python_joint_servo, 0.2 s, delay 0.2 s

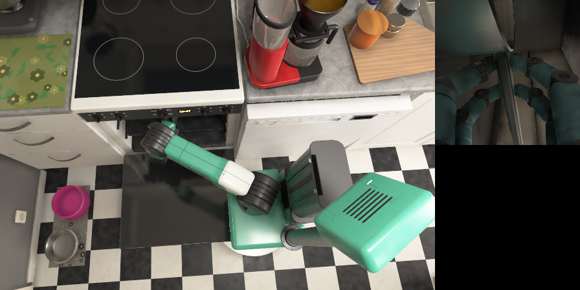R joints 31 79 96 75 -82 2, 383 -475 484, -27 -96 -11, -16 -7 99, 7, tips 18 -15 146, 18 8 145, -18 13 146, -18 -11 146. Torso joints 478. Camera 215 147 1771, -2 -31 -95, -100 6 0
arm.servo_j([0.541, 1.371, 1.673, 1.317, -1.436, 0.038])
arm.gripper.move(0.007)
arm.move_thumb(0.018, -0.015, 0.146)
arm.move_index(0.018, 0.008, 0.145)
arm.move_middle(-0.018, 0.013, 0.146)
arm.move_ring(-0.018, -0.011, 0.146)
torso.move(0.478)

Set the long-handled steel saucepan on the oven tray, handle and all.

arm.servo_j([0.539, 1.382, 1.655, 1.327, -1.412, -0.021])
arm.gripper.move(0.000)
arm.move_thumb(0.019, 0.017, 0.127)
arm.move_index(0.016, -0.019, 0.129)
arm.move_middle(-0.020, -0.024, 0.122)
arm.move_ring(-0.020, 0.020, 0.128)
